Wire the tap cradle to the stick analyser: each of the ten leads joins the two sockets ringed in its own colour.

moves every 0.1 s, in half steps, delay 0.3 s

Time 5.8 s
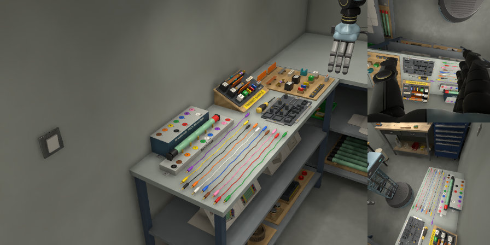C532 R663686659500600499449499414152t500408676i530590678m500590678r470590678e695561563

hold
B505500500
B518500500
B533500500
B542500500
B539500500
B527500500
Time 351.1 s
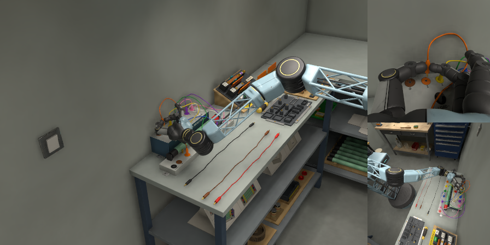C532 R459740641439506579578487561003t500484660i530594676m500510660r470602674e597678613

hold
R500506500
R502512502
R502516502
R500514500
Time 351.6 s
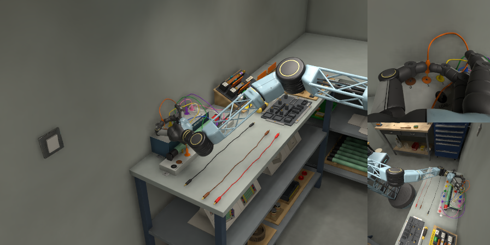C532 R459741641439506579578487561003t500484660i530594676m500510660r470602674e597678613

R500510498
R500508498
R502508500
R500508500
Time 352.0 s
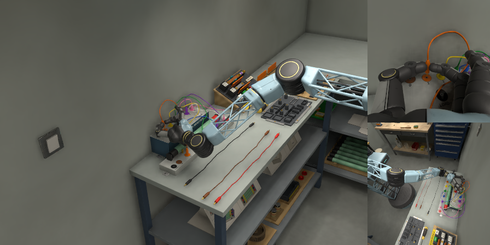C532 R459743642439506579578487561003t500484660i530594676m500510660r470602674e597680613

R500506500
hold
hold
R500510500
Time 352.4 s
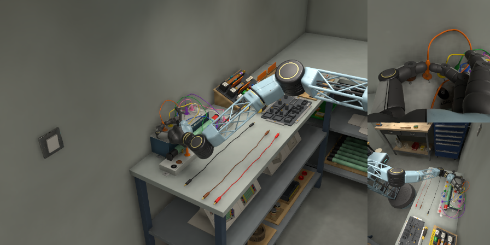C532 R459745642440506579578487561003t500484660i530594676m500511660r470602674e597681613

R500514500
R500520500
R500522500
R500524498
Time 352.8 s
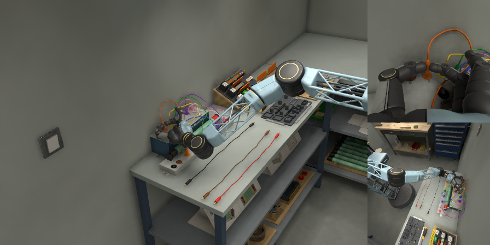C532 R459745642440506579578487561003t500484660i530594676m500511660r470602674e597681612

R500520498
R500520498
hold
hold
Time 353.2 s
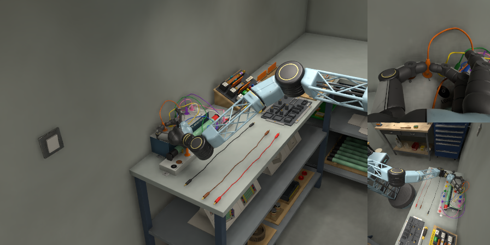C532 R459746642440507580578486561003t500484660i530594676m500511660r470601674e596681612

hold
hold
hold
R500520500
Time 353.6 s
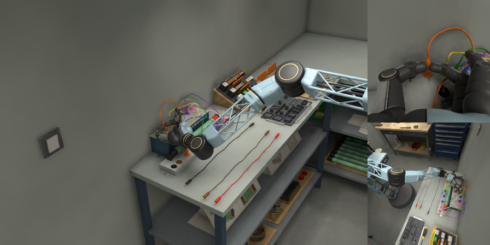C532 R459747642440507579578485561003t500484660i530594676m500511660r470601674e596681612

R500522500
hold
hold
R500522498
